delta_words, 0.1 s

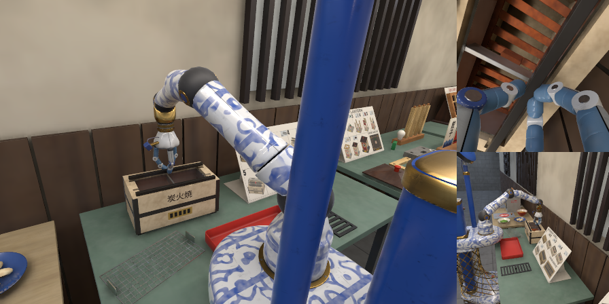R -206 455 908, 1 100 -2, -49 2 87, 6, tips 0 -17 146, 7 6 144, -4 6 145. Base. Camera 625, 2 38 92, 100 -5 0

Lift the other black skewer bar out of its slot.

R left 3 up 12 away 7 tipnear 2 tipright 1 close 6t500516492i488491491m514489490 B500500500
